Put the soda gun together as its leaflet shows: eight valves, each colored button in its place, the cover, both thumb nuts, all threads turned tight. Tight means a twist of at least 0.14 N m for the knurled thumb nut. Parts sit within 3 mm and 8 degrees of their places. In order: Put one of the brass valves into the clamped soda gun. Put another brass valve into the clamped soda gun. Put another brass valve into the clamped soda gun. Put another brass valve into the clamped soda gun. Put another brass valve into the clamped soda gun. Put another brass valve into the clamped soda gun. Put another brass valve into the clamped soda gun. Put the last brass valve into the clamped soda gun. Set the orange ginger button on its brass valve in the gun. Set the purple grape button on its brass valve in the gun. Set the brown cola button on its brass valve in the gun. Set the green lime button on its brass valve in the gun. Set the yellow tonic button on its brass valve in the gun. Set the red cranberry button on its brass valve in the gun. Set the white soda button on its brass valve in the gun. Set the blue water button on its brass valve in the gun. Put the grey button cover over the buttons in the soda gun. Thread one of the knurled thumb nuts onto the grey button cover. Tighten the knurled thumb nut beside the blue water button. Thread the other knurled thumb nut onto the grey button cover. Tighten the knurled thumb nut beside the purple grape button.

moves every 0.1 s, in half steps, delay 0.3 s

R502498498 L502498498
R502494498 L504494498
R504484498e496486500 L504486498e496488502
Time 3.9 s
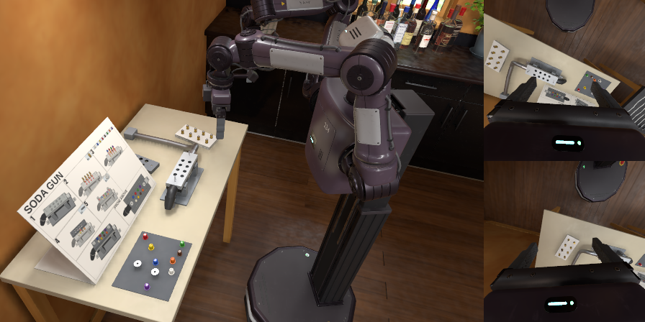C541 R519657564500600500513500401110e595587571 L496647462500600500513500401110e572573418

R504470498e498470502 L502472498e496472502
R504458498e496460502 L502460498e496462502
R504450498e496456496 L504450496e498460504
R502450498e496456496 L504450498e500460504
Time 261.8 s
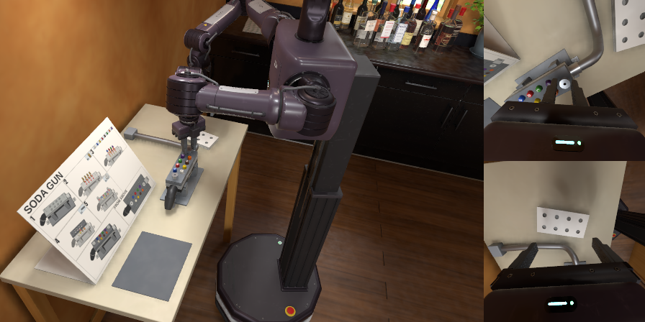C541 R474698555500600500597500477110e514603611 L470707504500600500561500580027e478609437

Re498506500 L502498498500390500500e500502500
L502500498500390500500e498498504
L502500498500392500500e498502504
L502496500500392500500e498504502
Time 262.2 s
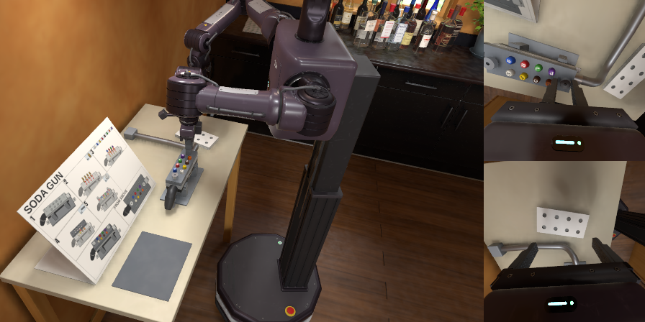C541 R474698555500600500597500477110e514603611 L470707504500600500492500600027e478609437

L504498498500392500500e498500502
L504498498500392500500e498502502
L502498498500392500500e498502502
L502500498500392500500e498508502
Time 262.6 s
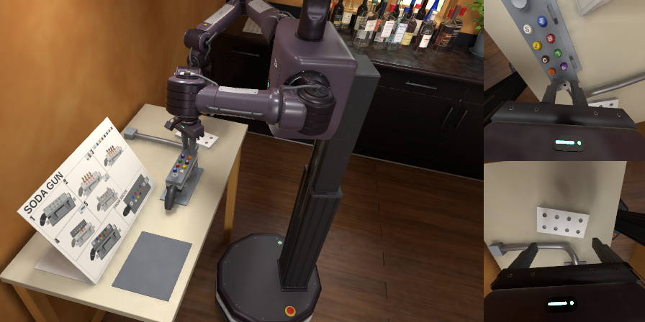C541 R474699555500600500597500477110e514604611 L470707504500600500414500552027e478609437

L502498498500390500500e498500502
L502498498500390500500e498498504
L502498498500392500500e500500502
L504500498500400500473
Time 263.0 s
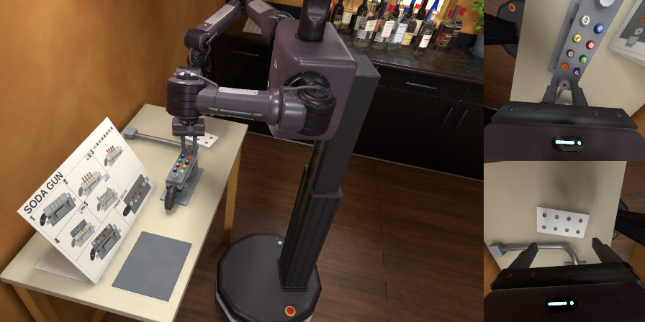C541 R474698555500600500597500477110e514604611 L470707504500600500404500471027e478609437

L504500498500438500500e500510500
L502498498500478500500
hold
hold
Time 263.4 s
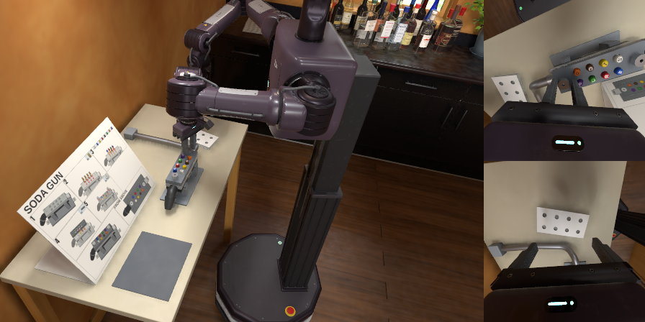C541 R474698555500600500597500477110e514604611 L470707504500600500446500416027e478611436

hold
hold
hold
L502500496500544502500
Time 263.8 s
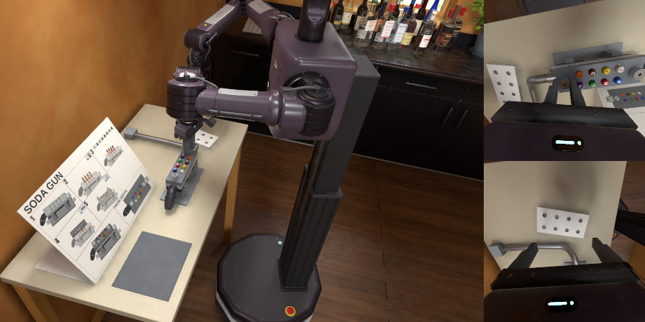C541 R474698555500600500597500477110e514604611 L470707505500600500454500411021e478610436

L502500496500590502500
L502500496500604500500e501466514
L502500496498604500500
L502500496498604500500
L502498496500604500500
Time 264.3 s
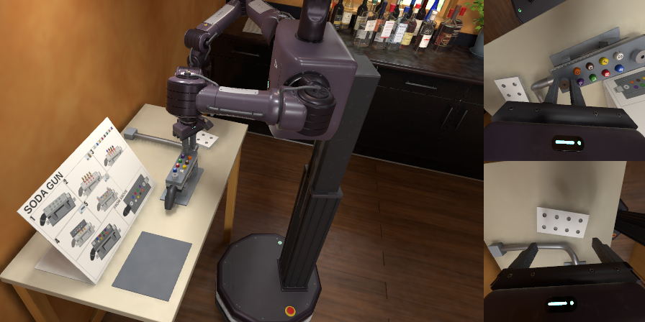C541 R474698555500600500597500477110e514604611 L470707505500600501428500431021e478608437

L502498498500604500500e508464523
L504498498500604500500
L504498498500602502500
L504498496500602502500
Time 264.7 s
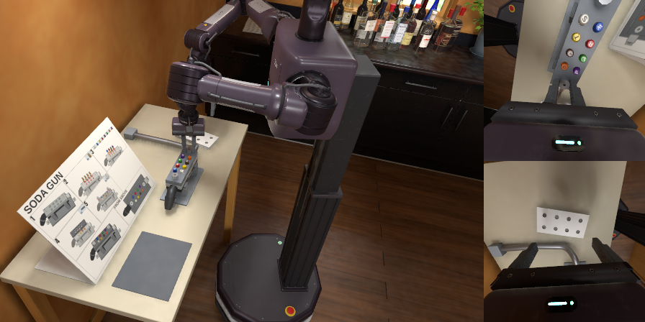C541 R474698555500600500597500477110e514604611 L470707505501600500401501514021e479599441

L504498496500604500500e505486514
L504498496500604500500e501500506
L504498496500604500500e498508502
L504498496500604500500e500502504
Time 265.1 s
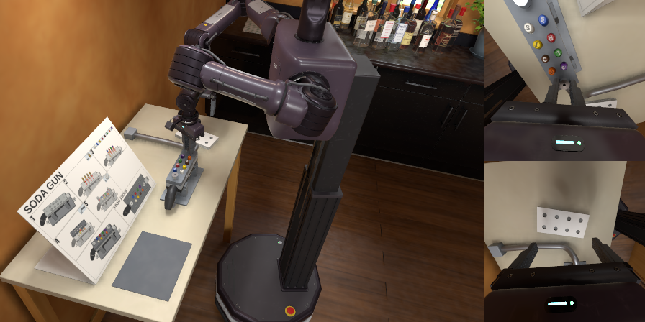C541 R473698555500600500597500477110e514604611 L470707505501600500440500580021e481593445

L504498496500602500500e500502504
L504498496500602500500e500502502
L504498496500604500500e500500504
L503498494500604500500e500502502
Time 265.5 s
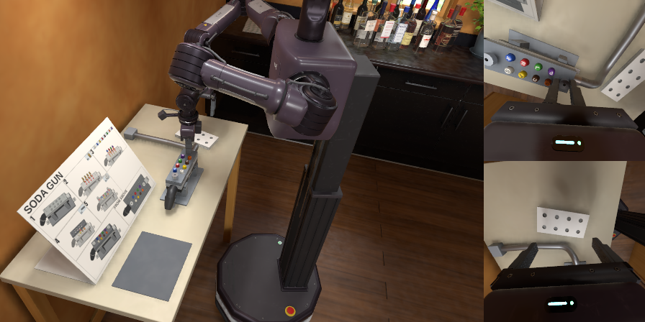C541 R474698555500600500597500477110e514604611 L470707505501600500506500600021e481593445

L503498494500604500500e498508498
L502498496500604502500e500502504
L500498498500602502500e500500504
L502498498500604500500e500502504
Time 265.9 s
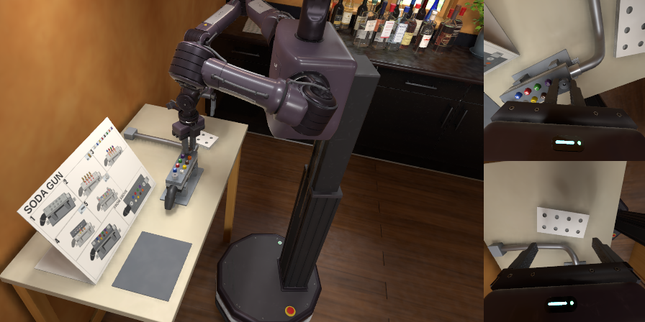C541 R474698555500600500597500477110e514604611 L470707505500600500576500566021e481593445

L502498500500606500500e500500502
L502498500500606500500e503496506
L504498498500604500500e500502502
L504498498500596500500
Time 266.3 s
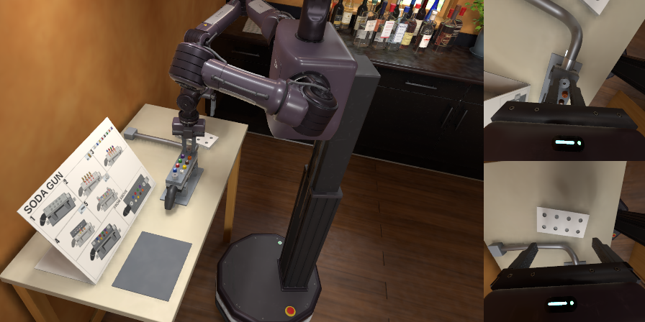C541 R474698555500600500597500477110e514604611 L470707504500600500598500482021e481593445

L504498498500560500500
hold
hold
hold
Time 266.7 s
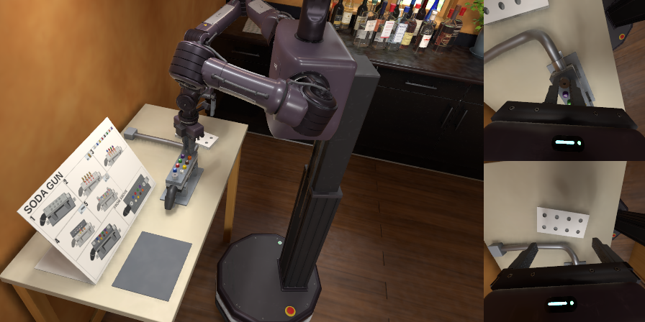C541 R473698555500600500597500477110e514604611 L470707504499600500566501424021e481592445

L506498497500530498500
L506498497500554500500
L504498496500540500500
hold
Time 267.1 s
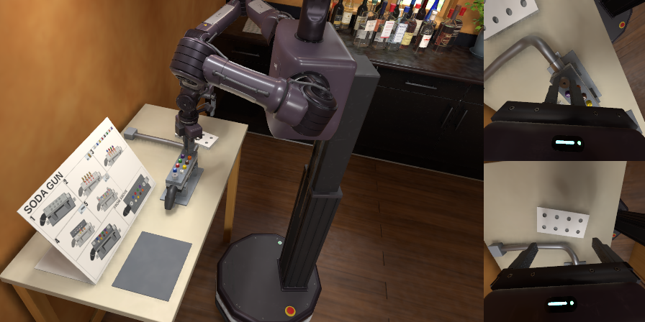C541 R474698555500600500597500477110e514604611 L470707504499600500556501417021e482590446

hold
hold
L504498496500500500510
L504498496500500500507
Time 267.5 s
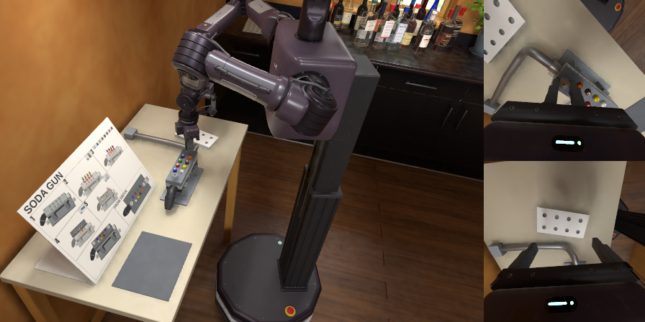C541 R474698555500600500597500477110e514604611 L470707505500600501535501406021e483589447

hold
hold
hold
hold
hold
